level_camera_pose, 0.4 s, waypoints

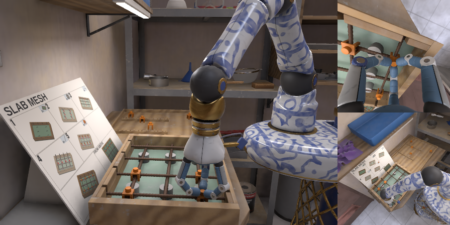R 79 335 531, -1 100 -1, -25 -1 -97, 11, tips 0 -14 132, 12 7 132, -11 6 133. Base. Camera 390, 0 26 97, 100 -1 0
R520584383499600499475499403011t500500500i500500500m500500500 B500500500

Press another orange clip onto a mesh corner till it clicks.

R519581385499600499475499403029t500491500i510505499m491505500
